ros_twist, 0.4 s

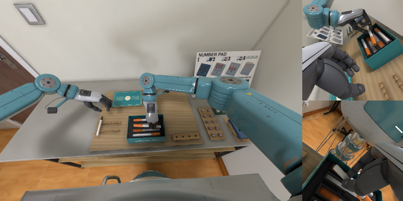R 360 -29 903, -9 -1 -100, -99 7 9, 0, tips 17 36 124, 16 57 125, 7 45 63. L 441 214 952, 0 -19 -98, -13 97 -19, 27, tips 15 -26 125, 24 -67 126, 6 -67 125. Base. Camera 132 -4 1392, 62 -4 -78, -6 -100 0

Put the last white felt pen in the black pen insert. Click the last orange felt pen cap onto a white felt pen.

right_twist: {linear: {x: -0.001, y: 0.000, z: -0.002}, angular: {x: 0.00, y: 0.01, z: 0.00}}
right_gripper: {position: 0.000}
right_thumb: {thumb_x: -0.004, thumb_y: 0.000, thumb_z: 0.000}
right_index: {index_x: 0.000, index_y: 0.000, index_z: 0.000}
right_middle: {middle_x: 0.000, middle_y: 0.000, middle_z: 0.000}
left_twist: {linear: {x: -0.014, y: 0.013, z: 0.000}, angular: {x: -0.02, y: -0.06, z: -0.10}}
left_gripper: {position: 0.027}
left_thumb: {thumb_x: 0.000, thumb_y: 0.000, thumb_z: 0.000}
left_index: {index_x: 0.000, index_y: 0.000, index_z: 0.000}
left_middle: {middle_x: 0.000, middle_y: 0.000, middle_z: 0.000}
cmd_vel: {linear: {x: 0.000, y: 0.000}, angular: {z: 0.000}}
